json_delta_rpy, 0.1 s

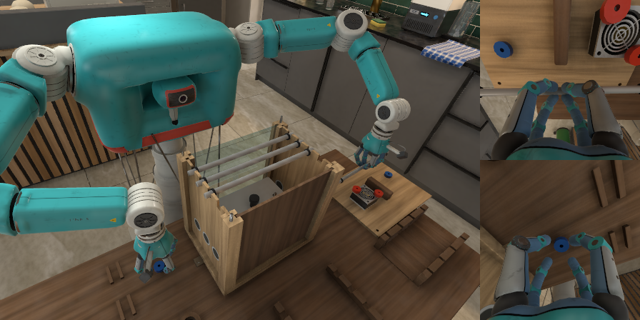R 408 -179 15, 0 0 -100, -95 -32 0, 42, tips 0 -28 123, 27 0 123, 0 28 123, -27 0 123. L 432 546 50, 0 -1 -100, 75 -67 0, 11, tips 0 13 120, 13 0 122, 0 -12 121, -12 0 121. Base. Camera 769 -221 650, -61 43 -66, 52 85 7

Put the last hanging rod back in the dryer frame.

{"left": {"position": {"x": -0.2, "y": -0.2, "z": 22.4}, "grip": 0.00}}
